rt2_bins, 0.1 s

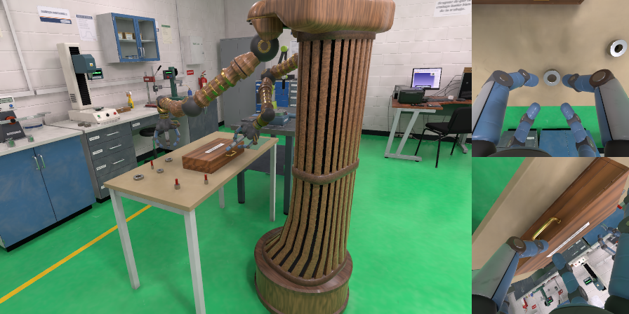R 428 142 133, 66 28 -70, 64 27 72, 17, tips 0 -19 179, 146 0 157, 0 18 179, -146 0 157. L 783 452 117, 0 1 -100, -93 38 1, 65, tips 0 43 179, 42 0 179, 0 -42 179, -43 0 179. Base. Camera -815 1125 641, 74 -57 -35, -62 -78 -4

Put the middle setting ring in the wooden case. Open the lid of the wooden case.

0 128 128 120 128 128 128 232 128 128 128 128 128 128 128 128 128 128 128 128 128 128 120 128 128 128 170 128 128 128 128 128 128 128 128 128 128 128 128 128 128 128
